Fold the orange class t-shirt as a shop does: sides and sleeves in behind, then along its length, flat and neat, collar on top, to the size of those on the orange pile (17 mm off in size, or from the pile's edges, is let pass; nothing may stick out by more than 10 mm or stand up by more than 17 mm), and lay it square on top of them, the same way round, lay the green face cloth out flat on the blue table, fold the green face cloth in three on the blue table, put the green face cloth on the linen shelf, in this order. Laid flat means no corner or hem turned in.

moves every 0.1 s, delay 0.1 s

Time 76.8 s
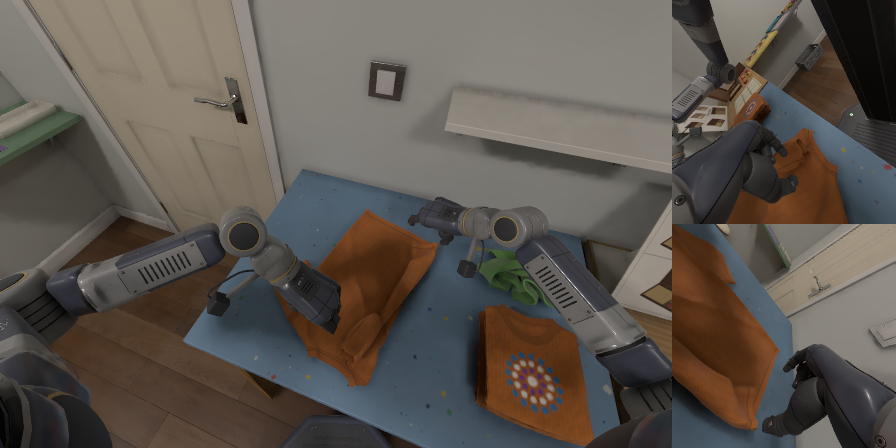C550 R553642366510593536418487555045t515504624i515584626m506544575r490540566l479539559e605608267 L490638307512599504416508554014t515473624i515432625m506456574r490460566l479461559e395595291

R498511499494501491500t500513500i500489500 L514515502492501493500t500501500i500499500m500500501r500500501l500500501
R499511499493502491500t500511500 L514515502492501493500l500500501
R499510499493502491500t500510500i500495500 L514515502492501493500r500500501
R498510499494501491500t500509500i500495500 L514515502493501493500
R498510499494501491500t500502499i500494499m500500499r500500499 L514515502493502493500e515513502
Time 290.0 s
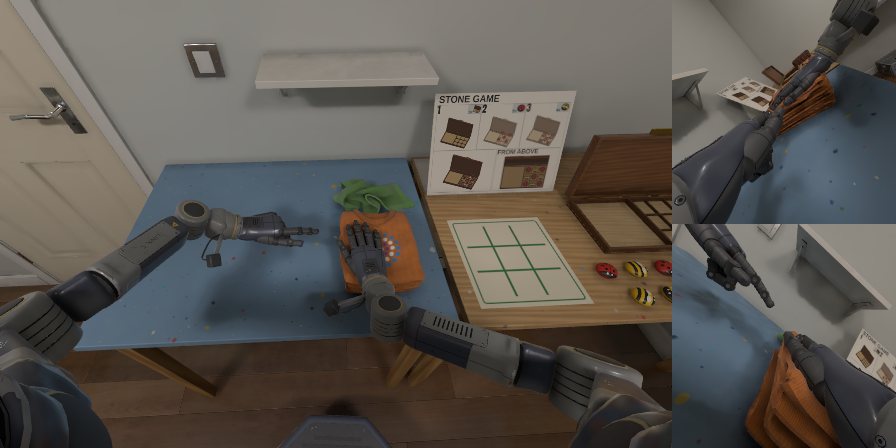C550 R510663355493588547487452587030t555604574i527644596m504654602r482646596l460622585e589618276 L464656363536593510411537475000t556396574i527356597m506460564r490462559l471464555e394600286

Rm500499500l500500501
Rr500498502
Rr500499501
Rr500499501
Ri501499501m500499501
Rt501500500r500498502 L501499500
hold
Ri500499501m500499502l500500499
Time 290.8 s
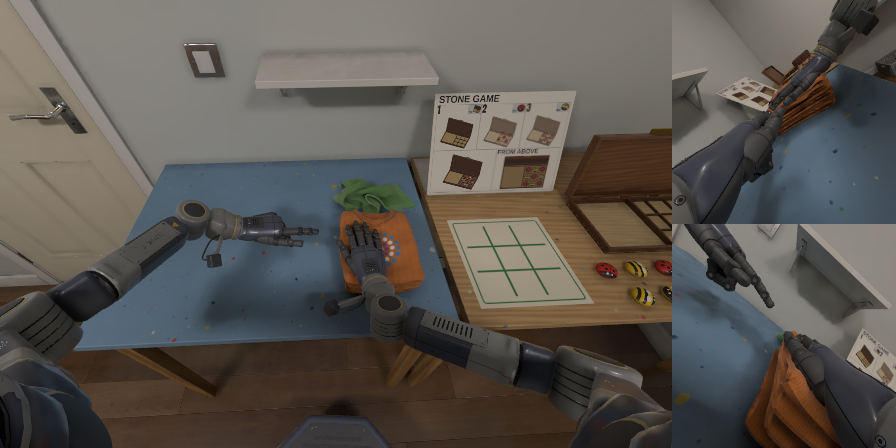C550 R510663355493588547487453587030t556604574i527644596m504653601r483645597l460623585e589618276 L464656363536593510411537475000t556396574i527356597m506460564r490462559l471464555e394600286

Rt499500501
hold
hold
Rt500499501l500500501
R501503499
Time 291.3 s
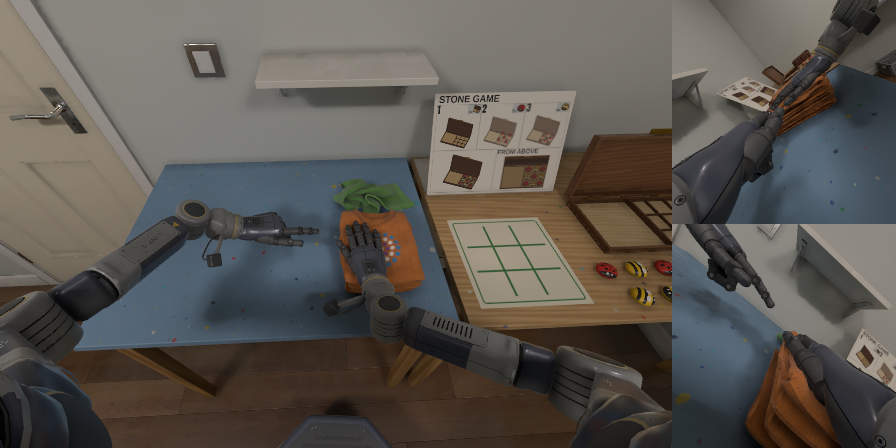C550 R510663355493588547487452587030t556604575i527643597m504653602r482645597l460623584e589618276 L464656363536593510411537475000t556396574i527356597m506460564r490462559l471464555e394600286

R502503497t499500500
R502504496
R501504495i500499502
R501504494499501500500
R501504494m500499501
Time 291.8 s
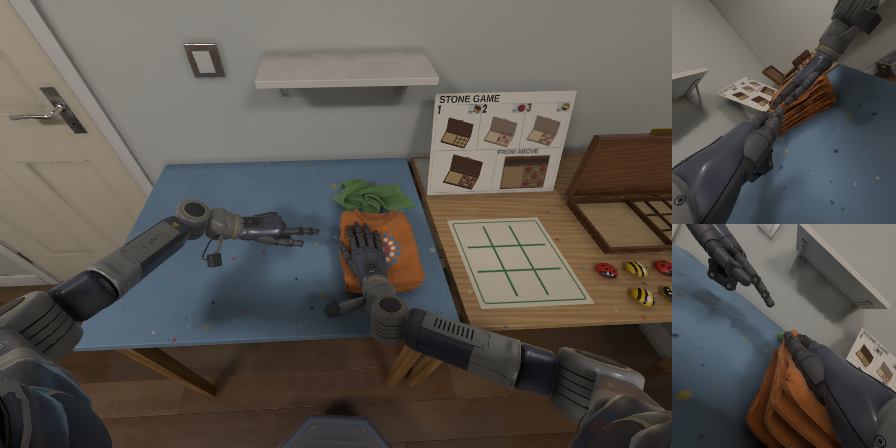C550 R511663354493588546487453587030t555604574i527644596m505654602r483645597l460623585e590618275 L464656363536593510411537475000t556396574i527356597m506460564r490462559l471464555e394600286

R501504495l500499501
hold
Rl500498501
Ri500499501
hold
